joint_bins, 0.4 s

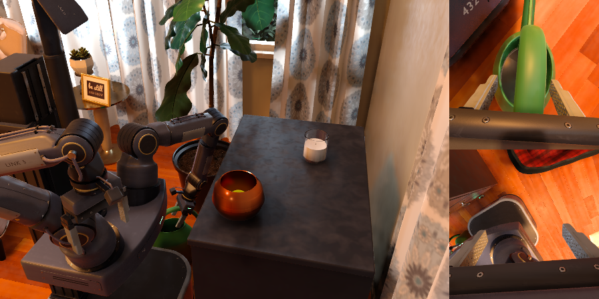R joints -29 -28 -14 109 -26 103 38, 220 -310 887, 0 0 -100, -42 -91 0, 110. L joints 57 83 -25 87 7 20 149, 70 433 236, -41 -26 -87, -54 84 0, 76. Torso joints 236. Camera 633 -862 1494, -21 82 -54, 97 24 -1

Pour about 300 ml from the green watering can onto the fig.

128 128 128 128 128 128 128 255 128 128 128 128 128 128 128 35 128
